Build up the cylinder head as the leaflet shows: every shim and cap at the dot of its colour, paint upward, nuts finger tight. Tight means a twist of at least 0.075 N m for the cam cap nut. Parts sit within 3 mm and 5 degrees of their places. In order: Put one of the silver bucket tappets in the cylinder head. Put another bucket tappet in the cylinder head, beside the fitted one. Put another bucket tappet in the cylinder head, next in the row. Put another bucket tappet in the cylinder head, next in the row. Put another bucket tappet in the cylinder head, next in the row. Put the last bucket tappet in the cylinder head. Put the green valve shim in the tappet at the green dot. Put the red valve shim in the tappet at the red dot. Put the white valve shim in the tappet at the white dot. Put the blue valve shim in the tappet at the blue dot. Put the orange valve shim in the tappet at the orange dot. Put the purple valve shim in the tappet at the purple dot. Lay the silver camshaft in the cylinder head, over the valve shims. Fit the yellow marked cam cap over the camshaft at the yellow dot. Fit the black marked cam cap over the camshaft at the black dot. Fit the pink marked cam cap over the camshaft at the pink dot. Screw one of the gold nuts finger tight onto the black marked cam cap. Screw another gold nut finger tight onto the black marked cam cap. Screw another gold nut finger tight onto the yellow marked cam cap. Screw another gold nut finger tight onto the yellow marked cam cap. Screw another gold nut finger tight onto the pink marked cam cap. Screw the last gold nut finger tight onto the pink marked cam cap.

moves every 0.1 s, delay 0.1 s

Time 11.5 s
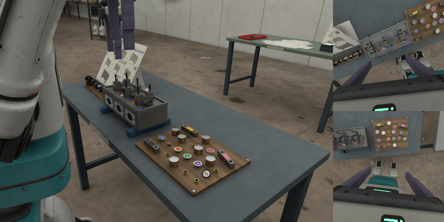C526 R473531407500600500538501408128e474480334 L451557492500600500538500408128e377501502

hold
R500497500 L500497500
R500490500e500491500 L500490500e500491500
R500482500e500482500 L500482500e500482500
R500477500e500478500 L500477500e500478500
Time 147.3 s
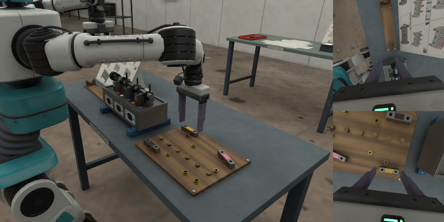C526 R526619463500600500439500579090e507530393 L422576547502600499581499559048e348520562

L462501539501500502540e461503500
L463501538501500501540
L465501536501500501540
L470501530501500501539
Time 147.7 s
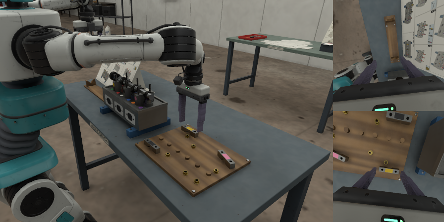C526 R526619463500600500439500579090e507529393 L405576564501600500581500559110e331523561

L479501521
L489500512
L496500505
hold
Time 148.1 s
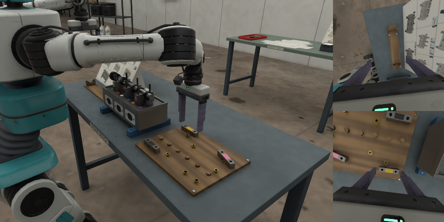C526 R526619463500600500439500579090e507529393 L399577570501600500581500559128e326524560

hold
hold
L500500500
L500501500
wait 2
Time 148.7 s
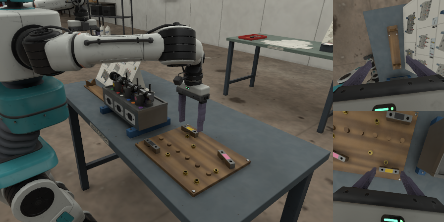C526 R526619463500600500439500579090e507529394 L399577570500600500581500559128e326524560

hold
R499506500
R498512501501500501500
R499514501
R500511500500500500500
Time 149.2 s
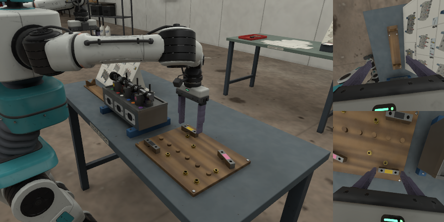C526 R525622463500600500439500579090e507531394 L399577570500600500581500559128e326524560

R500506500
R500502500
hold
R500500500500500500460
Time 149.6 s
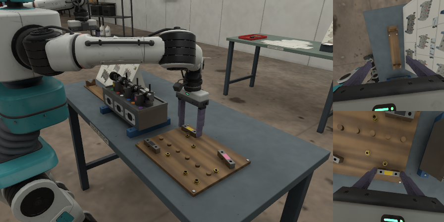C526 R525625463500600500439500579090e507532395 L399577570500600500581500559128e326524560

R500500500500500500460
R500500500500500500460
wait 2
R500500500500500500490
R500500500500500500490
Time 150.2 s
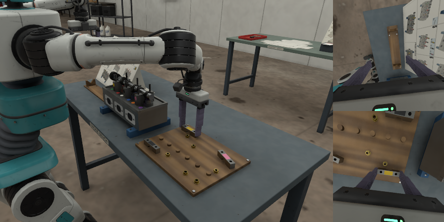C526 R525625463500600500439500579079e507532395 L399577570500600500581500559128e326524560

R500500500500500500490
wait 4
R500491500
R499480501500499500500
R495466504500495500500
R490457507500491500500
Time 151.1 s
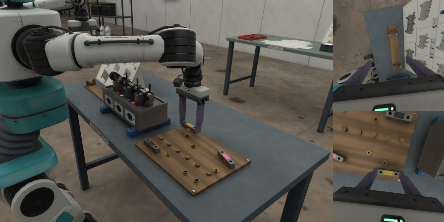C526 R525619463500600500438500578079e507530394 L399577570500600500581500559128e326524560

R485453511500485500500e498479503
R482453514499481500500
R480453516499480500500
R479454517500480501500
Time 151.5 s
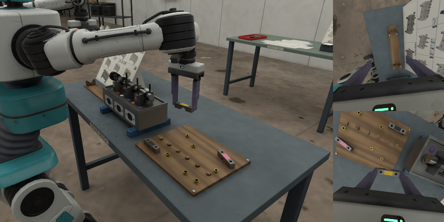C526 R518599468501600500421500561079e506522394 L399577570500600500581500559128e326524560

R476456519500479501500
R472460522500478500500
R467469526500477500500
R463479529499477501500e494485530
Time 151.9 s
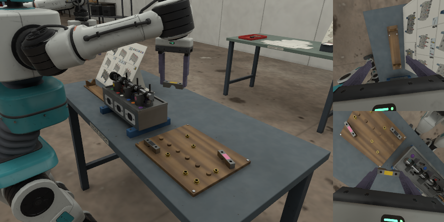C526 R505579479500600500404500527079e504513403 L399577570500600500581500559128e326524560

R460488531499478500500
R458495533500479500500
R457500533501480501500
R458500533501480501500
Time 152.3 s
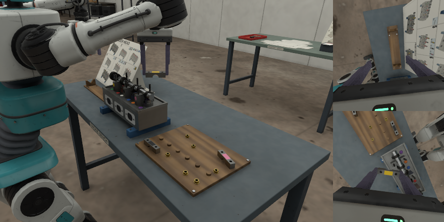C526 R486576493500600499400500495079e500510420 L399577570500600500581500559128e326524560

R458500533501480500500
R457500533500480500500e482496539
R458500533500480500500
R458500533501480500500
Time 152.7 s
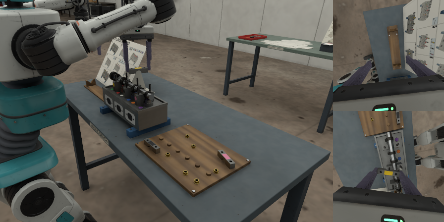C526 R467576508500600499407500464079e492509437 L399577570500600500581500559128e326524560

R460503531501481501500
R465506527501483501500
R476510519501489500500
R487512510501494500500
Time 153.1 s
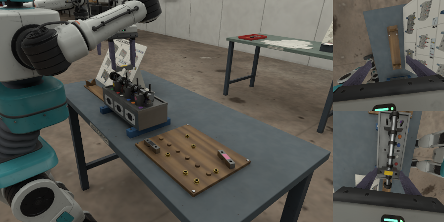C526 R452578519500600500418500443079e483511451 L399577570500600500581500559128e326524560

R496509504
R499503501
R500499500500500500500
hold
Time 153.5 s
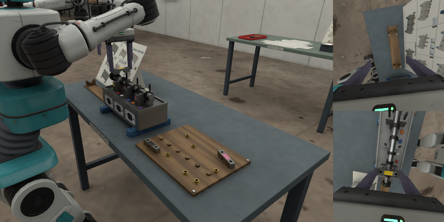C526 R451581520500600500419500441079e483512452 L399577570500600500581500559128e326524560

hold
hold
R500503500
R499506500
R499509500
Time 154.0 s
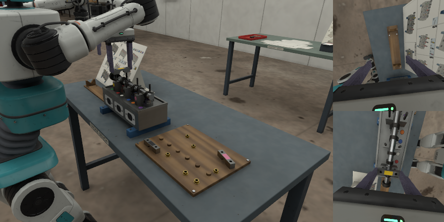C526 R451582520500600500419500441079e483513452 L399577570500600500581500559128e326524560

R500510500
R500512500
R500513500
R500512500
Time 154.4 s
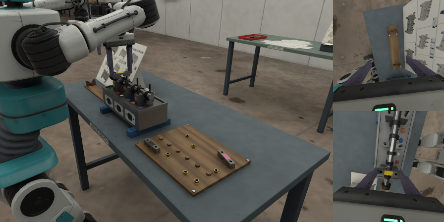C526 R451587520500600500419500441079e484515453 L399577570500600500581500559128e326524560

R500510500
R500506500
hold
hold
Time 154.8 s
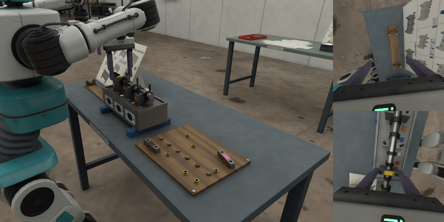C526 R451590520500600500419500441079e484517453 L399577570500600500581500559128e326524560

R500501500500500500510
R500501500500500500509
hold
hold
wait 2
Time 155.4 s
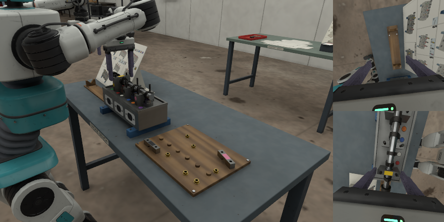C526 R451590520500600500419500441088e484517453 L399577570500600500581500559128e326524560

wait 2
R501490500
R501480499500499500503
R504477492500496500500
R508480482500492500500
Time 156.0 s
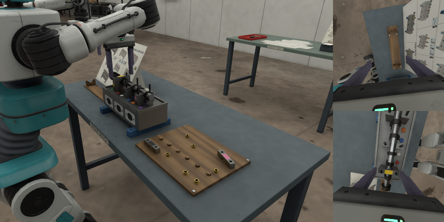C526 R451586520500600500420500440088e484515452 L399577570500600500581500559128e326524560

R514488469500487500500
R519496458499482500500e525495463
R522500452499479500500
R523501449499478500500
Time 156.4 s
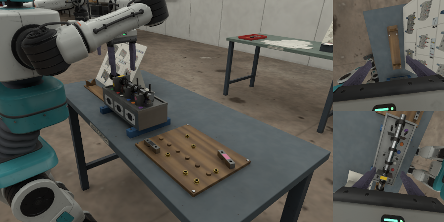C526 R458580505500600500436500423091e495512435 L399577570500600500581500559128e326524560

R523500449499478500500
R523500449499478500500
R522501449499478500500
R522501449498478500500
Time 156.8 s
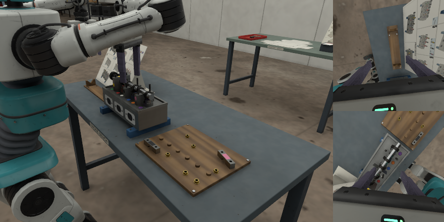C526 R468580482500600501465501406091e504515412 L399577570500600500581500559128e326524560

R523501449498477500500e506509445
R523502449499477500500e501511443
R522509451499476500500e497515444
R522517453498475500500
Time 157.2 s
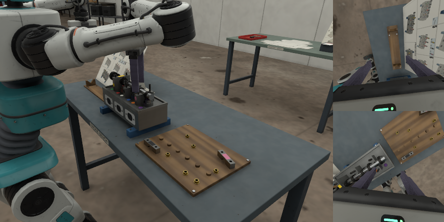C526 R478581460500600501499501400091e505521387 L399577570500600500581500559128e326524560

R519528458498475500500
R516538464499475500500
R513544472499476500500
R510548478499478500500
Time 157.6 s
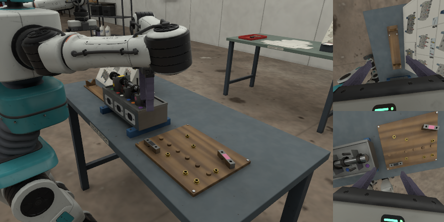C526 R485592445500600501532501405091e501528371 L399577570500600500581500559128e326524560

R507549484500483500500
R505545488500488500500
R503535493500493499500
R502523498500497499500
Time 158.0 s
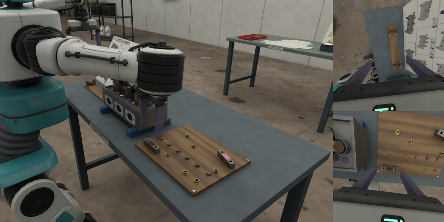C526 R489613437499600500556500417091e498535363 L399577570500600500581500559128e326524560

R501511500
R500503500
hold
hold
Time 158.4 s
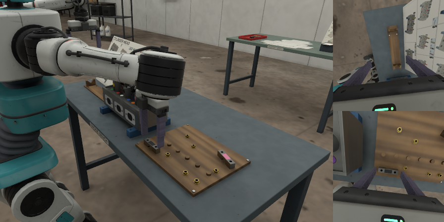C526 R489619436500600500558500419091e498537363 L399577570500600500581500559128e326524560

hold
R499506500
R498512499
R499513499
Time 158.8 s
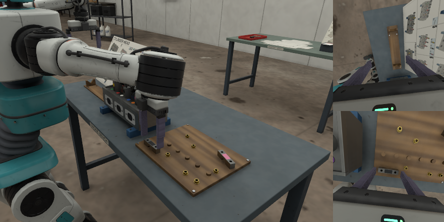C526 R489622436500600500558500419091e498537363 L399577570500600500581500559128e326524560

R500511500e502499503
R499507500
hold
hold
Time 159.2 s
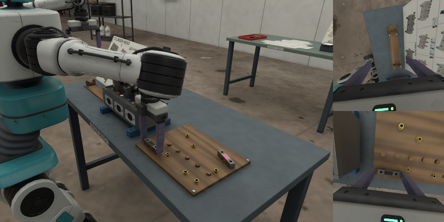C526 R489625436500600500558500419091e498537364 L399577570500600500581500559128e326524560

R500500500500500500460
R500500500500500500460
R500500500500500500460
R500500500500500500460
R500500500500500500490
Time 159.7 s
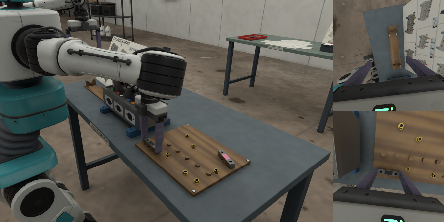C526 R489625436500600500558500419079e498537364 L399577570500600500581500559128e326524560

R500500500500500500490
R500500500500500500490
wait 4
R500491500
R500480501500502500500
R499468506500507500500
R496459511500512500500
